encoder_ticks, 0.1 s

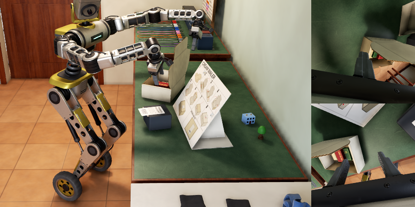R joints 88 29 -72 68 -79 91 -144, 549 -110 185, -1 41 -91, 7 -91 -41, 66. L joints 105 47 -107 41 131 -95 0, 550 379 199, 4 -50 -87, 7 -86 50, 0. Torso joints 328. Base. Camera 1283 -1724 915, -38 81 -44, 90 43 3
3052,2378,1234,2824,1151,3080,414,66,3248,2585,831,2516,3540,965,2046,0,328,0,0,2048

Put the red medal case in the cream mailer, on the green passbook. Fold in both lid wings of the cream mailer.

3068,2328,1255,2640,1179,3111,296,66,3249,2585,840,2557,3537,984,2077,0,328,0,0,2048
